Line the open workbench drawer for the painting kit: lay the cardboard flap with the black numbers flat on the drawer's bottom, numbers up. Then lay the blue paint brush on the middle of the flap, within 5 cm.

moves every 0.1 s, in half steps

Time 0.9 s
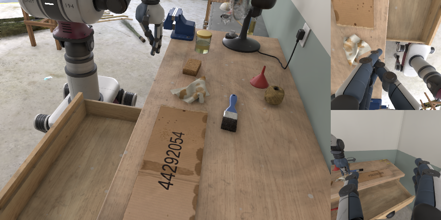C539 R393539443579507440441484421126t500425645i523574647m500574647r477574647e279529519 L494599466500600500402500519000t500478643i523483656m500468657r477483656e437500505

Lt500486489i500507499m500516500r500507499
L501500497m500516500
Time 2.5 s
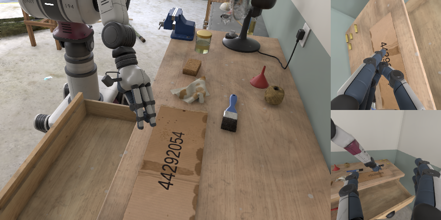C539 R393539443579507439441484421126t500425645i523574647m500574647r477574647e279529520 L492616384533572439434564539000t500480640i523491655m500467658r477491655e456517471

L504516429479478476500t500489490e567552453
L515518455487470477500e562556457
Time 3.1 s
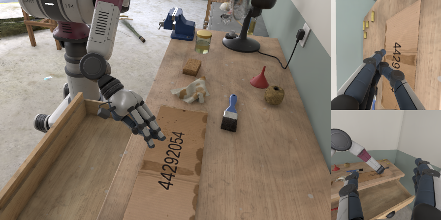C539 R393539443579507439441484421126t500425645i523574647m500574647r477574647e279529520 L498623375566558452441579514000t500481640i523491655m500466658r477491655e472534459

L525524539520466494500t500486488m500507499e532542483
L520520540519470496500t500489491m500508498e525534487
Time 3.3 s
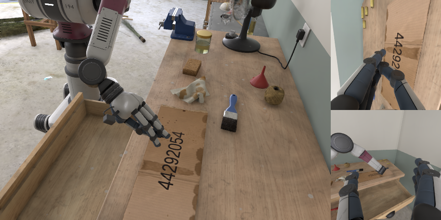C539 R393539443579507440441484421126t500425645i523574647m500574647r477574647e279529520 L501625380573559465441580513000t500481640i523491655m500466658r477491655e476538457

L515516536518476497500t500487490m500509498e520528494
L510512529516482499500m500506498e515522494
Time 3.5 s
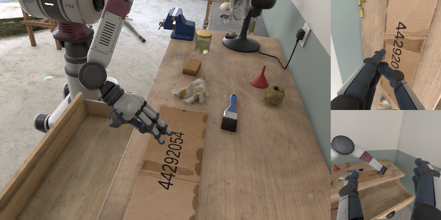C539 R393539443579507440441484421126t500425645i523574647m500574647r477574647e279529520 L503627384576561476440579513000t500479639i523491655m500469657r477491655e478541456

L505508518510490500500t500491493m500509498e512514496
L501504509504494499500t500492493m500511499
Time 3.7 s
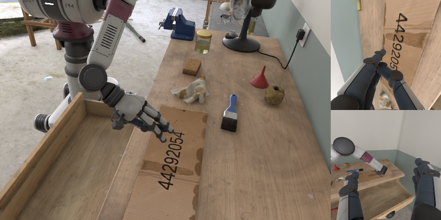C539 R393540443579507440441484421126t500425645i523574647m500574647r477574647e279529519 L504628386577562482440579513000t500476637i523491655m500467656r477491655e480543456

L499500503502498499500t500494494
Lt500492493
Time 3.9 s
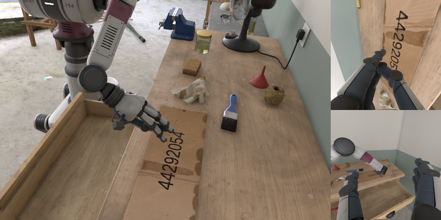C539 R393539443579507440441484421126t500425645i523574647m500574647r477574647e279529519 L504628387577561483440579513000t500476637i523491655m500468656r477491655e479544456

Lt500490490m500512499
Lt500492493m500510500
L502506499t500492492
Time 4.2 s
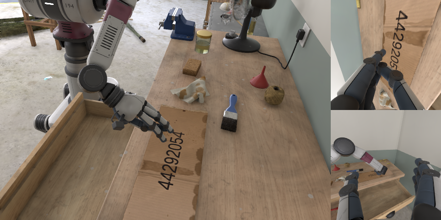C539 R393539443579507440441484421126t500425645i523574647m500574647r477574647e279529519 L504628387577561483440579513000t500476637i523491655m500468656r477491655e479543456

L505526497m500510500
L509548496t500493493
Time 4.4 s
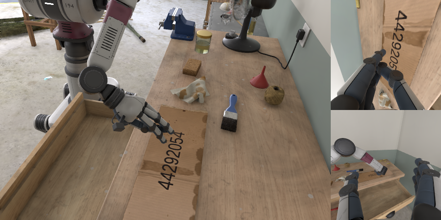C539 R393539443579507440441484421126t500425645i523574647m500574647r477574647e279529520 L504630386577561483440579513000t500476637i523491655m500467657r477491655e479545455

L512562496498498501500t500491492
L512562496m500511499
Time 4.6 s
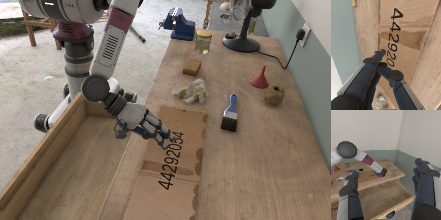C539 R393539443579507439441484421126t500425645i523574647m500574647r477574647e279529520 L505637386577562484440579513000t500477637i523491655m500467657r477491655e479549453

L510550498m500510499
L506534498500500500500t500492494m500511499
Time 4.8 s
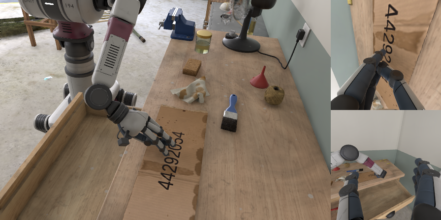C539 R393539443579507439441484421126t500425645i523574647m500574647r477574647e279529520 L506641386577562484440579512000t500476637i523491655m500468657r477491655e479553452

L502518499t500493494m500510499
Lt500492493m500512498
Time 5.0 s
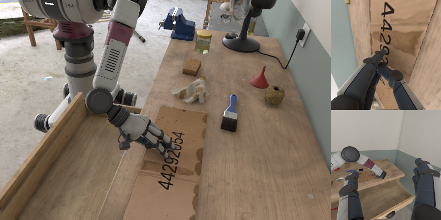C539 R393539443579507440441484421126t500425645i523574647m500574647r477574647e279529520 L507644385577562484440579512000t500476637i523491655m500468656r477491655e479555451

Lt500493493m500510499
Lt500492493
Lt500494494m500510500
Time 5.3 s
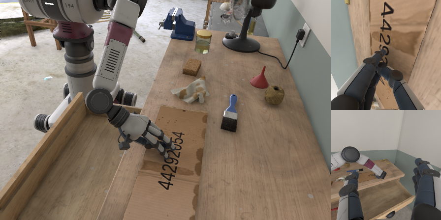C539 R393539443579507440441484421126t500425645i523574647m500574647r477574647e279529520 L507645385577562484440579512000t500476637i523491655m500468656r477491655e479555451

L500502500
L500508500t500492492m500510500
